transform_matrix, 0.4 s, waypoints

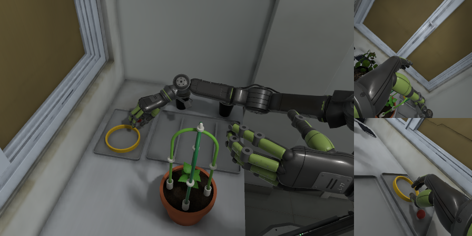R 662 -500 53, 41 13 -90, 86 29 43, 19, tips 17 51 120, 21 85 126, 4 84 125, -10 38 107, -21 43 100. L 471 -39 497, 25 -96 -10, -97 -25 -5, 96, tips 15 12 123, 21 -106 124, 4 -106 125, -13 -107 122, -28 -104 102. Base. Camera 668 223 781, -14 -71 -69, -99 15 4
right matrix: -0.322 0.855 0.406 0.662 0.947 0.293 0.134 -0.500 -0.004 0.427 -0.904 0.053; gripper: 0.019; thumb: 0.017 0.051 0.120; index: 0.021 0.085 0.126; middle: 0.004 0.084 0.125; ring: -0.010 0.038 0.107; little: -0.021 0.043 0.100
left matrix: -0.025 -0.967 0.254 0.471 -0.114 -0.250 -0.962 -0.039 0.993 -0.053 -0.104 0.497; gripper: 0.096; thumb: 0.015 0.012 0.123; index: 0.021 -0.106 0.124; middle: 0.004 -0.106 0.125; ring: -0.013 -0.107 0.122; little: -0.028 -0.104 0.102
base: 0.000 0.000 0.000

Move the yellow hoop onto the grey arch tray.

right matrix: -0.323 0.853 0.411 0.663 0.946 0.295 0.131 -0.496 -0.009 0.431 -0.902 0.013; thumb: 0.017 0.050 0.120; index: 0.021 0.086 0.126; middle: 0.004 0.085 0.125; ring: -0.008 0.025 0.091; little: -0.017 0.029 0.088
left matrix: -0.025 -0.967 0.254 0.471 -0.112 -0.250 -0.962 -0.040 0.993 -0.052 -0.102 0.497
